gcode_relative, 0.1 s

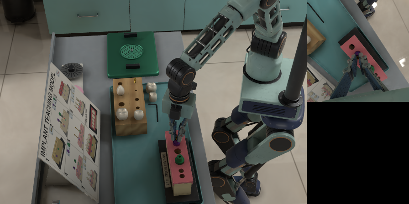R 295 416 136, 1 0 -100, -100 10 0, 9. Camera 155 1427 1318, 15 -69 -71, -98 -21 0

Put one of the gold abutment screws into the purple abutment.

G91 G1 X-0.5 Y0.2 Z0.6 A0.0 B0.0 C6.2 S23.8
